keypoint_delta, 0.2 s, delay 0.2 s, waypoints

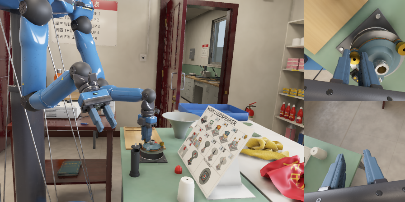R -131 217 713, 51 69 -51, -77 11 -63, 35. L -8 410 1148, 0 100 0, 71 0 -71, 20. Base. Camera 493, 1 18 98, 100 -5 0

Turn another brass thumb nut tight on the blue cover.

R501500500499500500499500500 L499500499471500499530500502 B500500500
